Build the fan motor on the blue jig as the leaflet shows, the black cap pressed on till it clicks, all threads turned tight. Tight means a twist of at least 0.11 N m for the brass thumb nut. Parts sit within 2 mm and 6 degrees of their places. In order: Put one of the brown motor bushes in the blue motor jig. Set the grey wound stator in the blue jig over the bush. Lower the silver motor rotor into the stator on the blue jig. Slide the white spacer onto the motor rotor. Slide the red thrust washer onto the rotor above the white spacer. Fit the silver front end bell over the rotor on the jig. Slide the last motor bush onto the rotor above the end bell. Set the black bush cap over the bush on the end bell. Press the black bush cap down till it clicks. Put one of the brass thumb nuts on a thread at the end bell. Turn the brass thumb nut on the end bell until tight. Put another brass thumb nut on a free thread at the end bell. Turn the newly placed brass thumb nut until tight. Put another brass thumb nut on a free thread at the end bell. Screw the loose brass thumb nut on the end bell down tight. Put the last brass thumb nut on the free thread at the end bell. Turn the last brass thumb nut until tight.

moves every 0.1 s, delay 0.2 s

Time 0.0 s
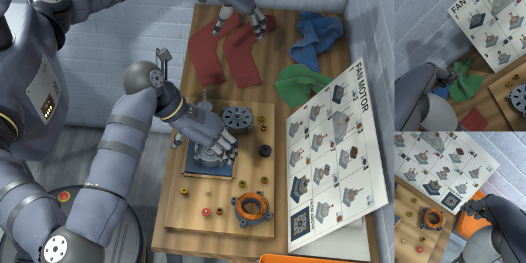C551 R501692395500600500599500488096t515488623i521606624m504606625r487607622l472604602e451666324 L525696492500600500401500512096t515512623i521394624m504394625r488393622l472396602e462690552

hold
B500500495
B500500481
R500500499 L500500499 B500500462
L500500497 B500500447
R499500496 L500499496 B500500440
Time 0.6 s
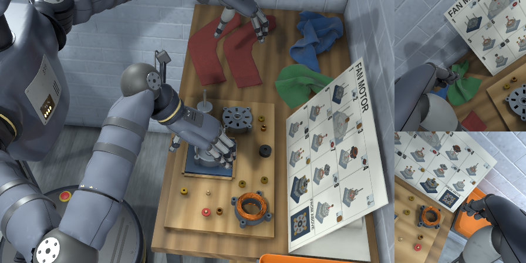C551 R498692389500600499599500483096t515488623i521606624m504606625r487607622l472604602e444666320 L528696485500600500401500517096t515512623i521394624m504394625r487393622l472396602e469690547

B500500439
B500500445
B500500458
B500500475
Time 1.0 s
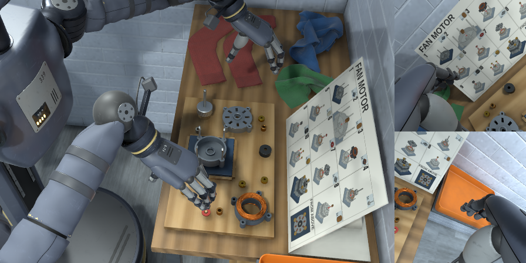C551 R487692368500600500594500466096t515488623i521606624m504606625r487607622l472604602e422666311 L533696456500600500406500534096t515512623i521394624m504394625r488393622l472396602e487690529

R501500502 L500500502
L500500503
R501500502
hold
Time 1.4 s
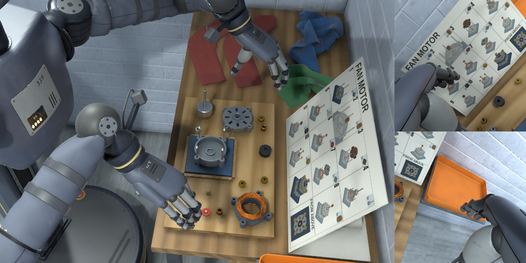C551 R484692363500600500592500461096t515488623i521606624m504606625r487607622l472604602e416666309 L534696450500600500408500539096t515512623i521394624m504394625r488393622l472396602e491690524

hold
hold
hold
Li501500500r500516501l500505502
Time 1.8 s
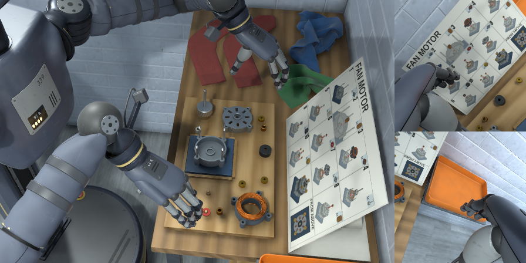C551 R484692364500600500592500462096t515488623i521606624m504606625r487607622l472604602e416666310 L534696450500600500408500538096t515512623i521394624m504394625r488393622l472396602e490690525

Li502500500m501500500r500543492l502529507
Li502500500m502500500r502562465l506558491
Lr503549448l507559464
Ll505534455
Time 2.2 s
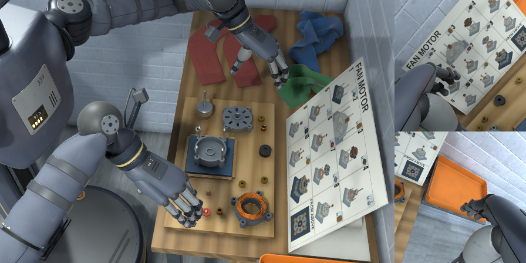C551 R484692364500600500592500462096t515488623i521606624m504606625r487607622l472604602e416666310 L534696451500600500408500538096t515512623i523395624m505394625r488437612l474427608e490690525

Li501500500r501504479l501507468
Ll500499486
Lt500498501i500504501m500502500r500499495l500500494
R499500499 L499503497500501500500t500489501i500514501m500511500
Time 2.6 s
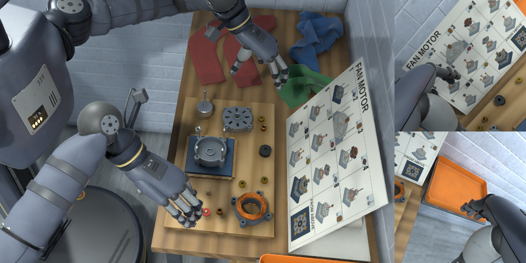C551 R484692364500600500592500461096t515488623i521606624m504606625r487607622l472604602e416666310 L534696451500600500408500538096t515512623i524395624m506394625r490460570l478461563e490690525

R497500498 L497507492500503500500t500489501i500515501m500512500
R495500497 L495511487500505500500t500487501i500511500m500512500
R492500495 L493514483500507500500t500488500i500510500m500512500
R489500492 L492518479500508500500t500488500i500511500m500512500
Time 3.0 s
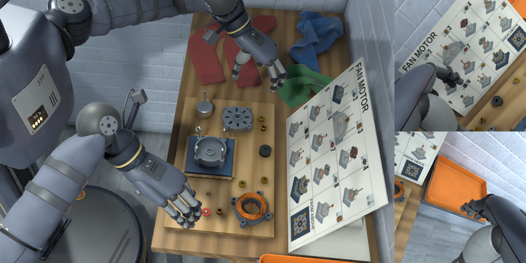C551 R483692363500600500592500461096t515488623i521606624m504606625r487607622l472604602e416666309 L533698448500600500409500541081t515502624i524409626m506404625r490460566l478461560e491691525

R487500490 L491521476500509500500t500488500i500511500m500512500
R486500489 L490523475500510500500t500489500i500511500m500512500
R484500488 L489523475500511500500t500490500i500512500m500512500
R482500487 L489523474500511500500t500491500i500506500m500511500
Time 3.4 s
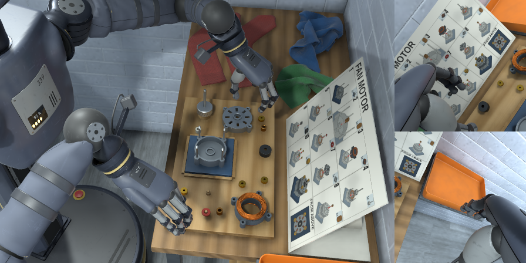C551 R478692359500600500592500461096t515488623i521606624m504606625r487607622l472604602e409667306 L529708438500600500416500554050t515486625i524423626m506421625r490460566l478461560e492697520

R481500486 L490523474500510500500t500492500i500505500m500505500
R481500486 L490523474499510500500t500497500m500503500
R481499485 L490524474499511500500
R480500485 L490523475500511500500t500496499i500503499m500504499
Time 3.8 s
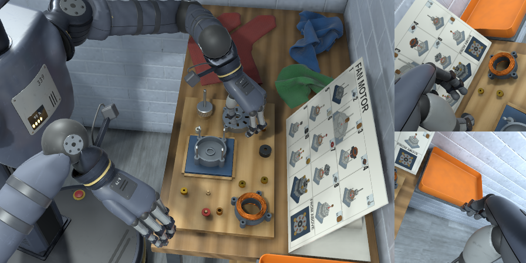C551 R470692353500600500592500461096t515488623i521606624m504606625r487607622l472604602e399669302 L524718426500600500426500567031t515477625i524431626m506430625r490460566l478461560e493702515

R480500485 L490523475500510500500t500498500i500501500m501501500
R480500485 L490523474500510499500
R481500486 L490523474500510499500i500499500
R482500487 L490523475499510500500
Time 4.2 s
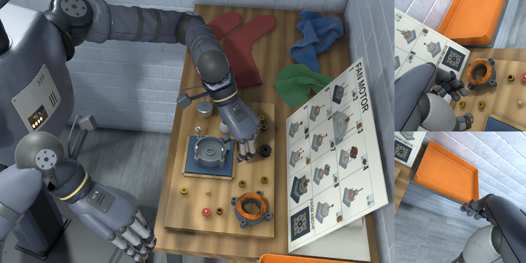C551 R461692347500600500592500461096t515488623i521606624m504606625r487607622l472604602e387671299 L520728415500600501438500578028t515475624i524432626m507432625r490460566l478461560e493708508

R483499487 L490523475499510500500
R484500488 L490523475500510500500
R486500490 L490522476500510500500e501506484
R488500491 L492519479500509500500e500505487
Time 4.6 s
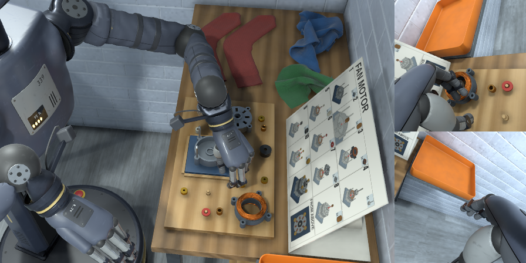C551 R453692341500600500592500462096t515488623i521606624m504606625r487607622l472604602e376672298 L515738404500600500450500587028t515475625i524432625m507432625r490460566l478461560e493713501

R491499493 L493515483499507500500
R493500495 L495511487499505500500
R495500497 L497508492500504500500
L498504495
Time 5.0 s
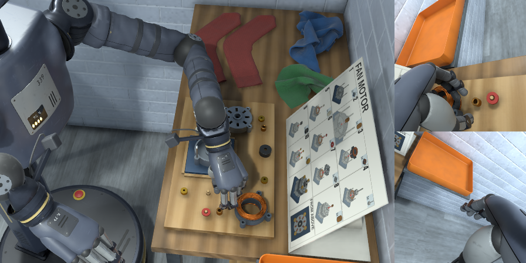C551 R449692338500600500592500462096t515488623i521606624m504606625r487607622l472604602e369673298 L512745396500600500460500592028t515475625i524432625m507432625r490460566l478461560e493716496

hold
hold
L500500501
hold
L500505500
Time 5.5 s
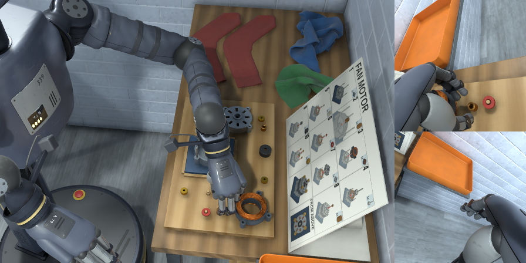C551 R449692338500600500592500462096t515488623i521606624m504606625r487607622l472604602e368673298 L512747395500600500462500593028t515475625i524432625m507432625r490460566l478461560e493716495

L501510499
L501513499
L500512499t500497500i500502500m500502500
L500510500t500495499i500501500
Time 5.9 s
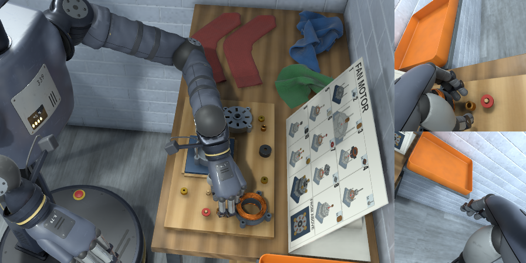C551 R449692338500600500592500462096t515488623i521606624m504606625r487607622l472604602e368673298 L512750394500600500462500593028t515475625i524432625m507432625r490460566l478461560e492718495

L500507500t500498500
Li500501500
L500501500
Lt500498500i500502500m500503500
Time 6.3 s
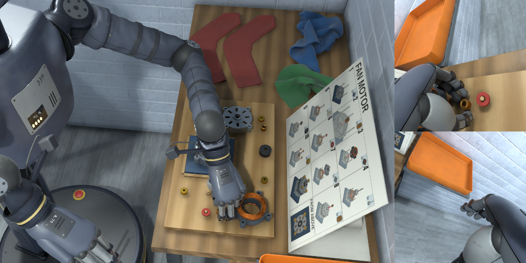C551 R449692338500600500592500462096t515488623i521606624m504606625r487607622l472604602e368673298 L512753394500600500462500593024t515472624i524433625m507434625r490460566l478461560e491719495

Lt500495500i500504500m500505500
Lt500495500i500504500m500505500
Lt500495500i500504500m500505500
Lt500495500i500505500m500505500
Lt500495500m500505500
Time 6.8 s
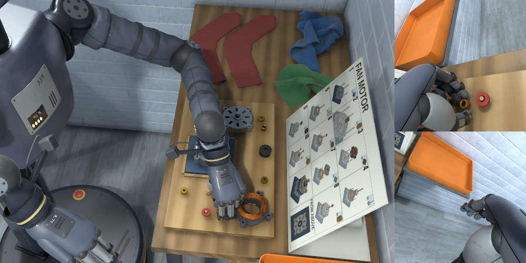C551 R449692338500600500592500462096t515488623i521606624m504606625r487607622l472604602e368673298 L512754394500600500462500593016t515469625i524437625m507438625r490460566l478461560e491719495

Lt499500500i500505500m500506500
Lt500496498i500501499m499502498
Lt501490497i499502499m499503498r500500498l501499498
Lt501485495i499503498m499503497r500500497
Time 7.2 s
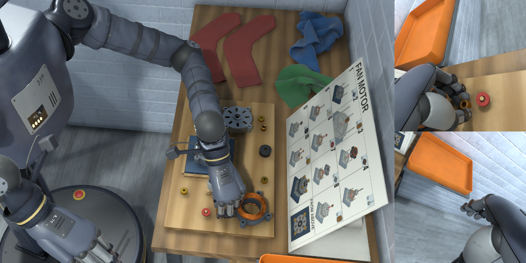C551 R449692338500600500592500462096t515488623i521606624m504606625r487607622l472604602e368673298 L512753394500600500462500593010t515467625i524441626m507443626r490460566l478461560e491719495

Lt501488496l501499497
Li499507498m500505498r500500497
Lt500491497r500500497l500500498
Lr500500497l500500498
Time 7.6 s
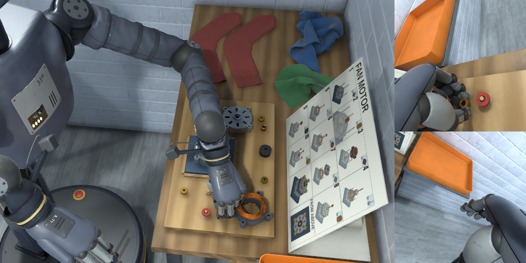C551 R449692338500600500592500462096t515488623i521606624m504606625r487607622l472604602e368673298 L512754394500600500462500593008t516463624i524439625m506443625r490460563l479460557e491719495

Lr500500497l500500498
L500499500
L499493504t500490497r500499497l500499498
L499484510500501500500
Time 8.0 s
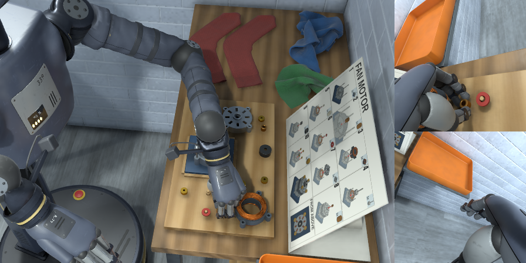C551 R449692338500600500592500462096t515488623i521606624m504606625r487607622l472604602e368673298 L512754394500600500462500593007t516464624i524440625m506443625r490460560l479460554e491719495

L498477521500504500500
L496473532500507500500r499499498l500499498
L495472540500508500500
L494473544500508500500
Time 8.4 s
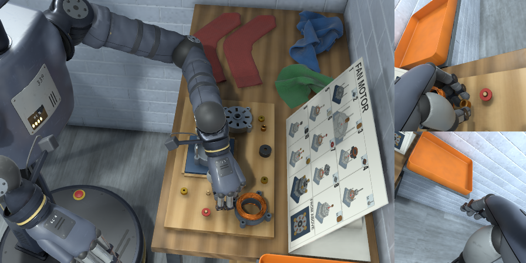C551 R449692338500600500592500462096t515488623i521606624m504606625r487607622l472604602e368673298 L511746401500600500466500594008t515464624i524440625m506443625r490459557l479459553e492715503

L494473546500509501500m500504498r500498499
L494473545500509501500
L495477542500508500500
L496484538501507500500
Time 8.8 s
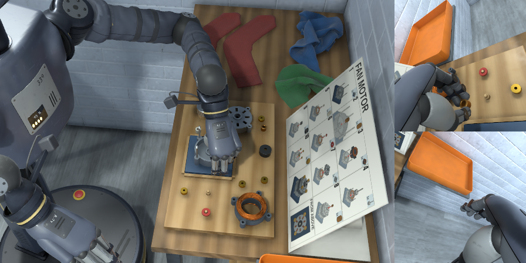C551 R449692338500600500592500462096t515488623i521606624m504606625r487607622l472604602e368673298 L509734420500600500478501598008t515464624i524441625m506443625r490457556l478458551e488707521

L497497529501506501500
L498510520500504501500
L499518511
L500519504
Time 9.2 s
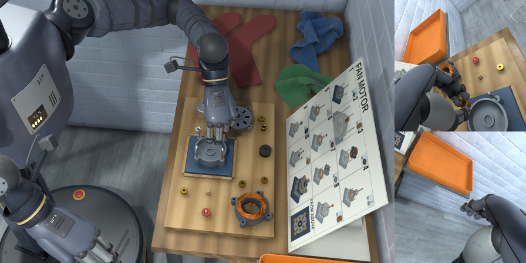C551 R449692338500600500592500462096t515488623i521606624m504606625r487607622l472604602e368673298 L508729433501600500487500599008t515464624i524441625m506443625r490457556l478458551e484703530

L500513500
hold
hold
hold
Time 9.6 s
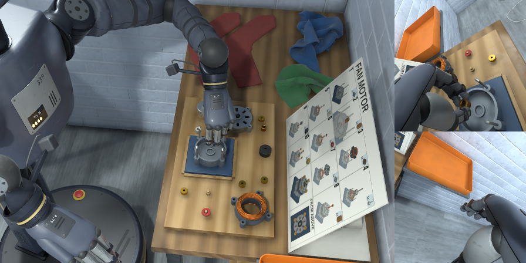C551 R449692338500600500592500462096t515488623i521606624m504606625r487607622l472604602e368673298 L507736436500600500488500599008t515464624i524441625m506443625r490457556l478458551e481705533

L500505501
L499512502499500501500
L499517503
L500517503499501501500
